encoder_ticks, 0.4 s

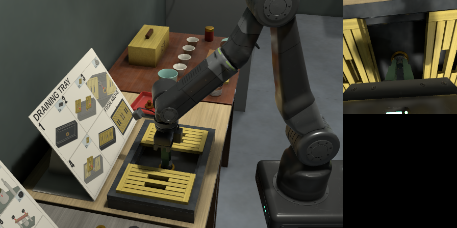R joints -4 30 103 0 48 18, 466 -34 48, 0 0 -100, -23 -97 0, 13. Torso joints 373. Camera 460 941 864, -1 -83 -56, -100 1 0
1998,2385,3217,2049,2589,2252,13,373

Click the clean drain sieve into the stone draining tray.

1998,2404,3225,2049,2562,2251,0,373
